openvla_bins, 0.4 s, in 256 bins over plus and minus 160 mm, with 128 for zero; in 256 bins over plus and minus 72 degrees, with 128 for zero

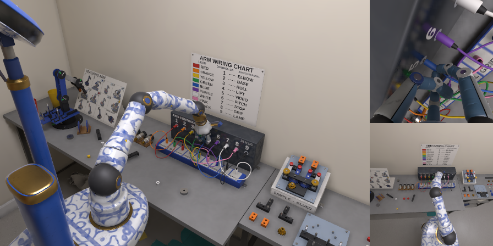R 119 86 1599, 24 62 75, -55 72 -42, 26, tips 0 28 102, 8 16 145, -8 15 145. Base. Camera 1841, 1 -85 -53

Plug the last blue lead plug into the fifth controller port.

122 133 121 128 128 128 7 128 128 128 128 128 128 128 128 128 128 128 128
